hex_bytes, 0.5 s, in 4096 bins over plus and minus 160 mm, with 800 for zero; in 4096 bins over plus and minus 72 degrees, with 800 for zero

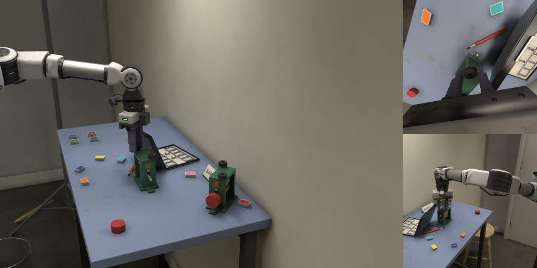R -203 487 1191, 0 100 0, 34 0 94, 32. Base. Camera 603, 0 35 94, 100 0 0

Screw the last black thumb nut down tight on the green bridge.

80480180A8017FE7F5FFF800800800
